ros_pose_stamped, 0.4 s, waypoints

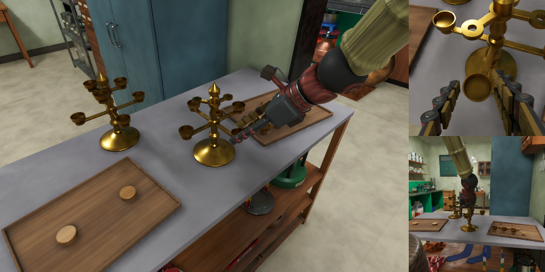R 579 -173 949, 62 19 -76, 31 -95 1, 49. Camera 260 232 1348, 59 -51 -63, -67 -74 -2
pose: {position: {x: 0.5789, y: -0.1730, z: 0.9488}, orientation: {x: -0.926, y: -0.148, z: -0.343, w: 0.048}}
gripper: {position: 0.0489}

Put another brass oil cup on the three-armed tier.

pose: {position: {x: 0.5759, y: -0.1758, z: 0.9612}, orientation: {x: -0.926, y: -0.148, z: -0.343, w: 0.049}}
